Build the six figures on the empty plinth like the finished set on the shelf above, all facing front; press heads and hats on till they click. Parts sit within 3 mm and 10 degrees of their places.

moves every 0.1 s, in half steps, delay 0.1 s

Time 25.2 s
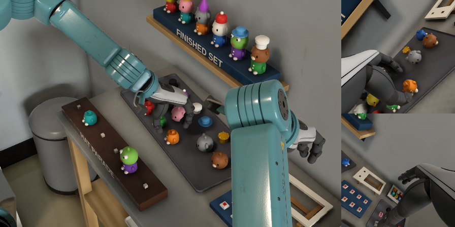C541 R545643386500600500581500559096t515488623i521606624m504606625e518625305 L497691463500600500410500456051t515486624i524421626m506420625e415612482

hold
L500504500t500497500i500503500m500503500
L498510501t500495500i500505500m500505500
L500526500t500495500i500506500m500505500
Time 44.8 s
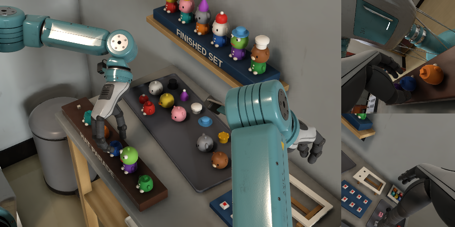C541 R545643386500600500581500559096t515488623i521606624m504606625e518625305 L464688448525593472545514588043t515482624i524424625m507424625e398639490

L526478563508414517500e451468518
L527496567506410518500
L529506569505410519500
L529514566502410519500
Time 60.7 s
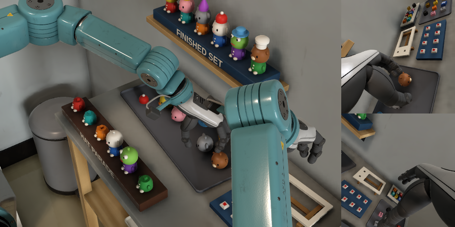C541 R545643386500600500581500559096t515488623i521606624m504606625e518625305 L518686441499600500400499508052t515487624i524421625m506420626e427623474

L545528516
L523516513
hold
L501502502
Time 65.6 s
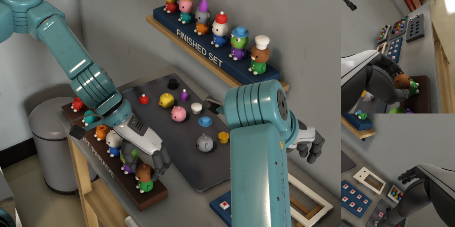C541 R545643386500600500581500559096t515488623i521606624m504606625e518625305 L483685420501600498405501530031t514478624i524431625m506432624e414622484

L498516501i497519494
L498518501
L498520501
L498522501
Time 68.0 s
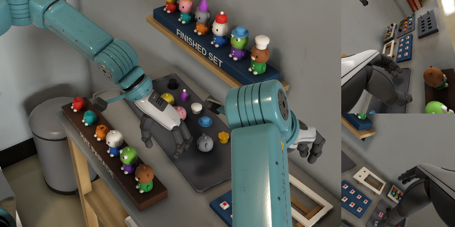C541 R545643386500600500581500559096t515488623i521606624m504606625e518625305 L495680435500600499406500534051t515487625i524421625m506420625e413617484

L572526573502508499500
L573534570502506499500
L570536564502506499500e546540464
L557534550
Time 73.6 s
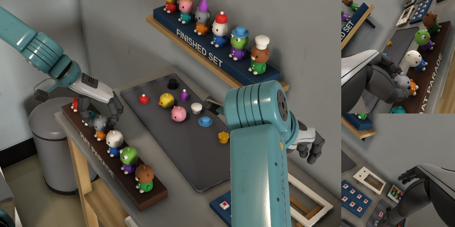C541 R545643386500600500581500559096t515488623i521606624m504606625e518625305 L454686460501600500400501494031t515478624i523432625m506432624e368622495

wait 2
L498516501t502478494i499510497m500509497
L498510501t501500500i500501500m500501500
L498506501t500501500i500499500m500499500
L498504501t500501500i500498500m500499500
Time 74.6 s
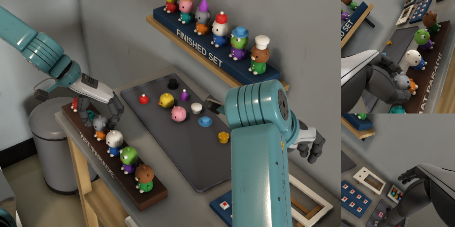C541 R545643386500600500581500559096t515488623i521606624m504606625e518625305 L454686460500600500400500493039t515482624i524428625m506427624e368622495

L501472502i500494500m501495501
L508452504e502472499
L532444515500504500500t500499500
L559452527500510500500
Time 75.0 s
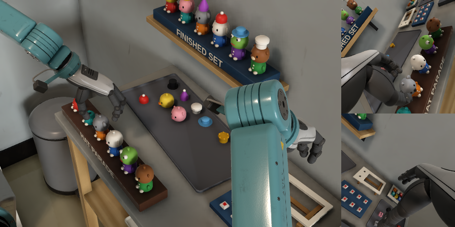C541 R545643386500600500581500559096t515488623i521606624m504606625e518625305 L455679461500600500400500494052t515487624i524421625m507420625e368619495

L578476538500512500500
L584502543500512500500
L587522544500514500500e572502495
L586532542500514500500e572510492
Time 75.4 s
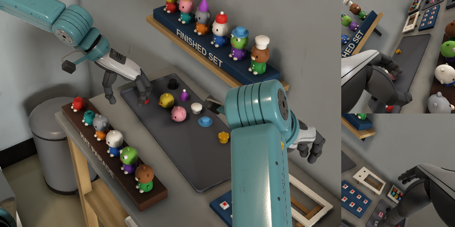C541 R545643386500600500581500559096t515488623i521606624m504606625e518625305 L472676469500600500400500503051t515486624i524421625m507420625e379615495

L583536542500512500500e574518488
L580542541502512499500e576528484
L578544541502512499500e571534480
L571544539502508499500
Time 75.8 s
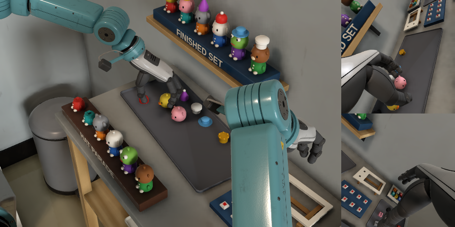C541 R545643386500600500581500559096t515488623i521606624m504606625e518625305 L490683478500600500401500513051t515486624i524421625m507420625e395618492

L556538533502504499500
L540528525
L521516514
L506508505
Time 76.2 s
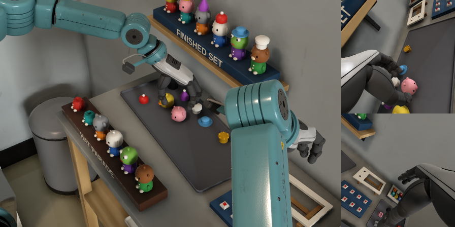C541 R545643386500600500581500559096t515488623i521606624m504606625e518625305 L501690484500600500401500516051t515486624i524421625m507420625e407626488

hold
hold
L498522501t500497500i500502500m500503500
L500540500t500495500i500505500m500505500
L500540500m500505500
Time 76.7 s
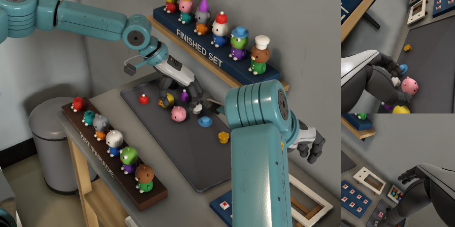C541 R545643386500600500581500559096t515488623i521606624m504606625e518625305 L501692484500600500401500515050t515486624i524421625m507421625e408628487

L500524500t500496500i500504500m500505500
L500512500t500496500i500504500m500505500
Lt500496500i500504500m500505500
Lt500496500i500504500m500505500
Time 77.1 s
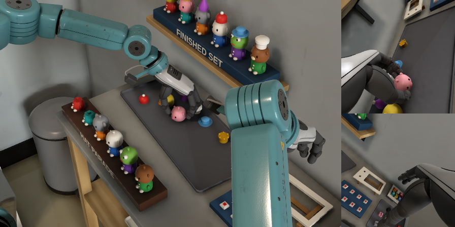C541 R545643386500600500581500559096t515488623i521606624m504606625e518625305 L501698484500600500401500516038t515480624i524427625m507428625e409631486

Lt500501500i500504500m499500500
Lt500494499i500502500m500503499
Lt502477494i499509498m499511496
Lt504464488i498515496m499517494
Li498516495m499517493
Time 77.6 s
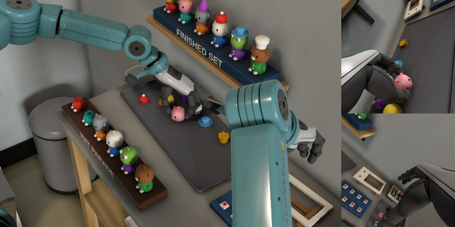C541 R545643386500600500581500559096t515488623i521606624m504606625e518625305 L501698484500600500401500515033t515478624i524430625m506430625e409631486

Lt503466488i498518495m500518493
L496498498
L484484492
L466468486500502500500e465468520
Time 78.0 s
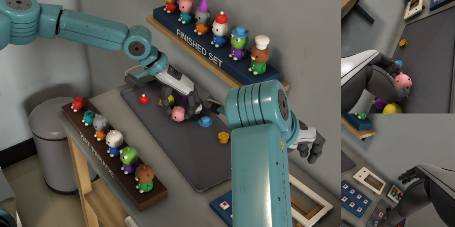C541 R545643386500600500581500559096t515488623i521606624m504606625e518625305 L501698484500600500401500516032t515477624i524431625m506431625e409631487

L442460481e443458527
L424458478498502501500t504464487m499519493e424462529
L414460478498504501500t504461484i497519494m499520492e418468526
L411466480e415474521
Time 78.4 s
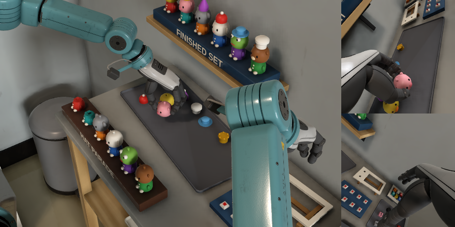C541 R545643386500600500581500559096t515488623i521606624m504606625e518625305 L492692481500600501401500516031t515477624i524431625m506431625e397624492

L409470485498504501500e411482516
L408472486498506501500t504461484e409488510
L406474484e407492504
L406476484500504503500e408494499
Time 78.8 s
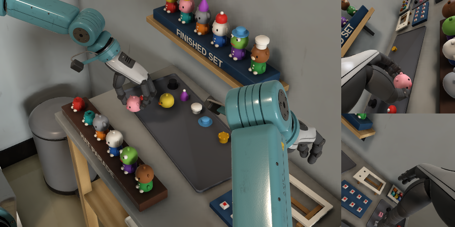C541 R545643386500600500581500559096t515488623i521606624m504606625e518625305 L471684477501600500402500520031t515477624i524431625m506431625e378619495

L407480489500504503500e405500493
L415482492e412504488
L429486494500502500500e425506485
L449492497
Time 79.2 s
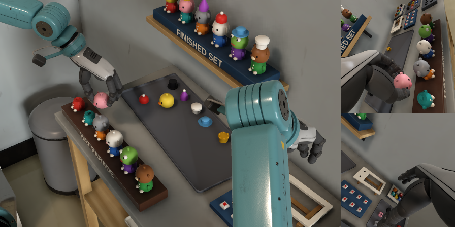C541 R545643386500600500581500559096t515488623i521606624m504606625e518625305 L451679474500600500402500522031t515477624i524431625m506431625e358619494

L474498500
L493500501
hold
hold
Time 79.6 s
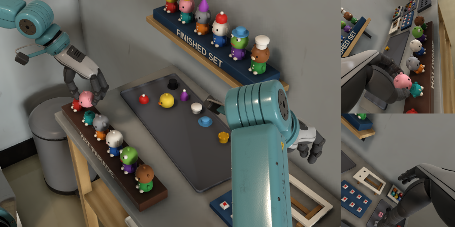C541 R545643386500600500581500559096t515488623i521606624m504606625e518625305 L444678474500600500403500522031t515477624i524431625m506431625e351620492

L498514501498496501500
L500530503497494500500
L501532502499494498500
L500526500
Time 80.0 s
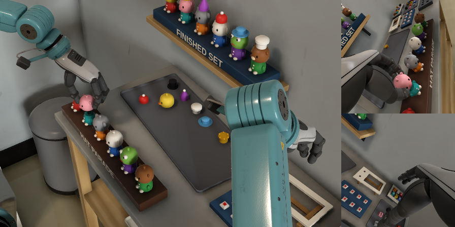C541 R545643386500600500581500559096t515488623i521606624m504606625e518625305 L444681474500600499402500520031t515477624i524431625m506431625e351621492

L499522498
L500520500
L498522501
L498526501
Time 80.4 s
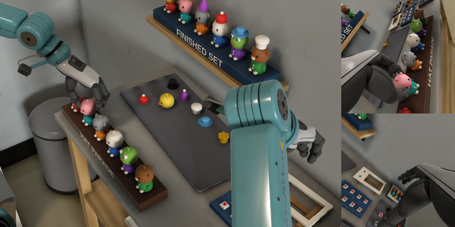C541 R545643386500600500581500559096t515488623i521606624m504606625e518625305 L444685474501600500402501519031t515477624i524431625m506431625e351622492

hold
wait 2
L498512501t502479495i498510498m500510497
L498506501t500499500i500501500m500501500
L498504501t500501500i500499500m500499500
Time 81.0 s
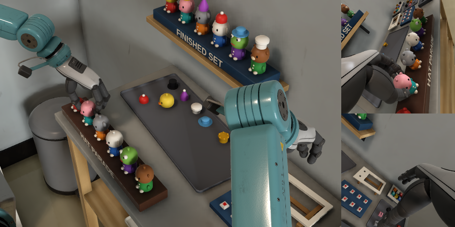C541 R545643386500600500581500559096t515488623i521606624m504606625e518625305 L445686474502600500402502519031t515477624i524431625m506431625e351622492

L498502501t500501500i500498500m500498500
Lt500501500i500498500m500498500
L500500500t500502500i500498500m500498500
L500498500t500507500i500492500m500492500
L500492500i500492500m500491500
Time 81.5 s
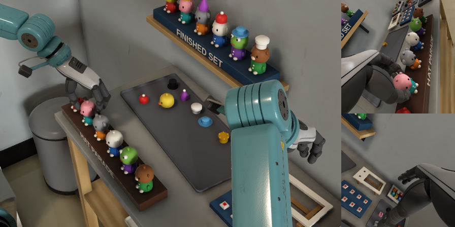C541 R545643386500600500581500559096t515488623i521606624m504606625e518625305 L444686474501600499402501519037t515480624i524428625m506429625e351622492

L501470502m500494500
L508448504500502500500t500501500i499498500
L533438513500506500500
L558444523500510500500e558470513
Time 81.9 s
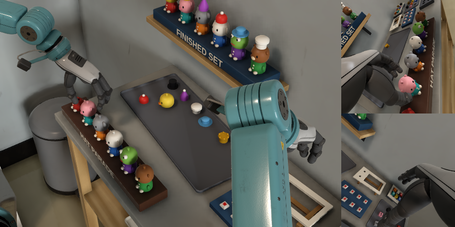C541 R545643386500600500581500559096t515488623i521606624m504606625e518625305 L445680474501600500402501519051t515487624i524420625m506420625e351621492

L580470534500512500500
L589498540501512502500
L592522540501512502500
L590534541500514500500
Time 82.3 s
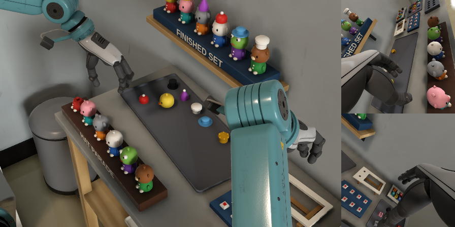C541 R545643386500600500581500559096t515488623i521606624m504606625e518625305 L460673481500600500404500527051t515486624i524420625m506420625e367617495

L586542542502514499500
L584546543502512499500
L580548544502510499500e596534481
L572550543502508499500e592534474
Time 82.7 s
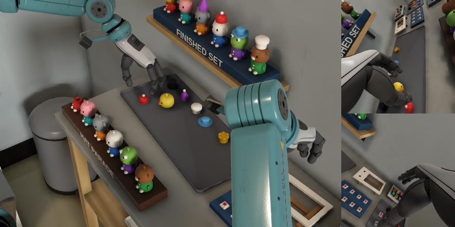C541 R545643386500600500581500559096t515488623i521606624m504606625e518625305 L479681490499600499407500537051t515486624i524420625m506420625e388622494

L557542537
L539534528502502499500
L521518517
hold
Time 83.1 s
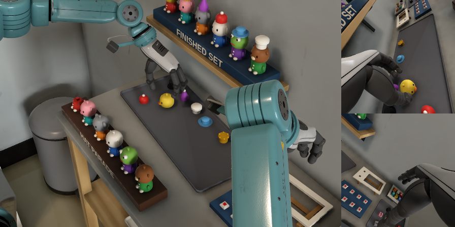C541 R545643386500600500581500559096t515488623i521606624m504606625e518625305 L492690497500600499409500541051t515486624i524420625m506420625e405629489

L501500502
hold
L500504500t500496500i500503500m500503500
L500520500t500494500i500505500m500505500
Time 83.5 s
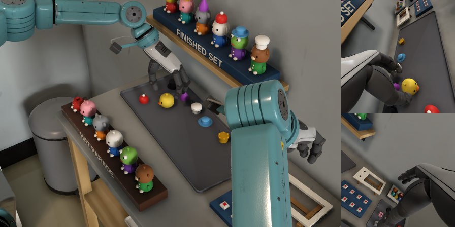C541 R545643386500600500581500559096t515488623i521606624m504606625e518625305 L493691498500600500409500541051t515486624i524420625m506420625e406630488

L498538501
L500538500t500496500i500505500m500505500
L500526500t500496500i500505500m500505500
L500514500t500496500i500505500m500505500
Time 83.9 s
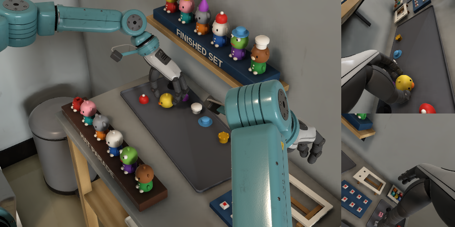C541 R545643386500600500581500559096t515488623i521606624m504606625e518625305 L493697498500600500409500541039t515480624i523427625m506427625e407633487

L500504500t500496500i500505500m500505500
Lt500493498i500503499m500503499
Lt502477494i499510498m500509497
Lt504464487i498517495m500516494
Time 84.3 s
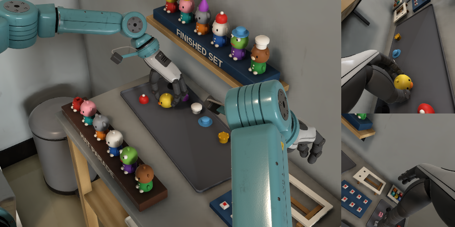C541 R545643386500600500581500559096t515488623i521606624m504606625e518625305 L493698498500600500409500541034t515478624i524430625m506430625e407634487

Lt504461484i498519494m499518492
Lt504461484i497521493m499520492
hold
hold
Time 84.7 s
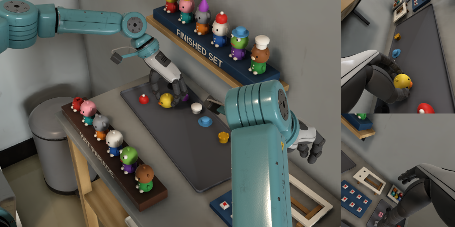C541 R545643386500600500581500559096t515488623i521606624m504606625e518625305 L493698498500600500409500541031t515476624i524430625m505430625e407634487

L497496500
L484484492500498500500
L465468484
L440458481500494500500e420456534
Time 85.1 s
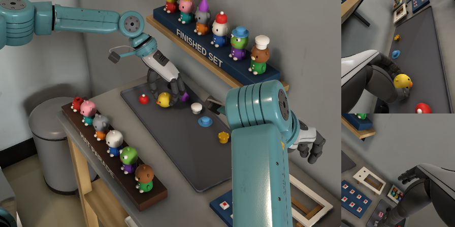C541 R545643386500600500581500559096t515488623i521606624m504606625e518625305 L491696497500600500408500540031t515476624i523430625m505430625e405633488

L422458477500490500500
L413462479498488501500
L410466479498488501500
L408468480498488501500
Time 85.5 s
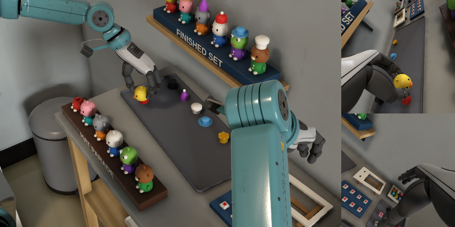C541 R545643386500600500581500559096t515488623i521606624m504606625e518625305 L474687493500600500406500533031t515476624i523430625m505430625e386624495

L407470481498486501500
L406474484500486500500e403484492
L406476487500488500500
L409478487498490501500
